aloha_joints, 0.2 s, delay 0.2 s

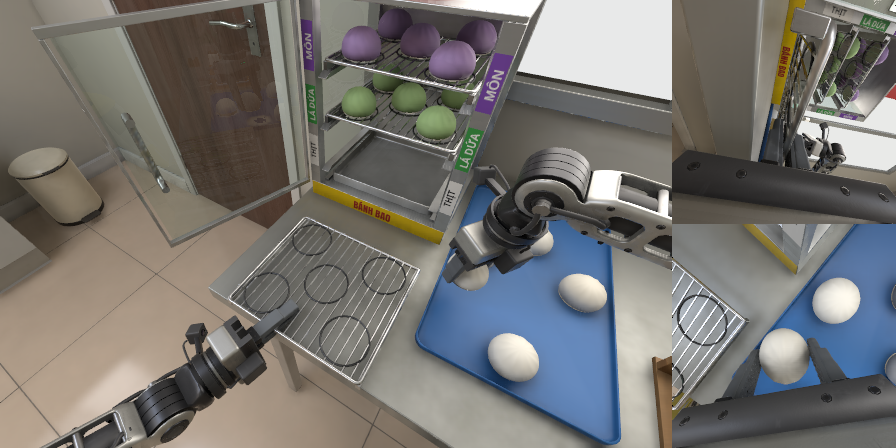R joints 59 53 -71 116 -115 84 34, 418 -196 78, 16 7 -98, 43 -90 1, 60. L joints -14 43 -39 108 22 22 89, 350 92 30, 72 -70 2, -2 1 100, 5. Torso joints 398. Base. Head 3 47. Camera 120 4 491, 68 4 -73, 5 -100 0
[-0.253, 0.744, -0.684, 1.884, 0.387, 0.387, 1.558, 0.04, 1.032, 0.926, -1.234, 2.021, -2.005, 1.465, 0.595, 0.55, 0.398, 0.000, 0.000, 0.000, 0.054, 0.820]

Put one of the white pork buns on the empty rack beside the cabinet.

[-0.253, 0.743, -0.684, 1.884, 0.387, 0.395, 1.559, 0.00, 1.137, 0.655, -1.269, 2.023, -2.004, 1.630, 0.868, 0.54, 0.397, 0.000, 0.000, 0.000, 0.052, 0.820]
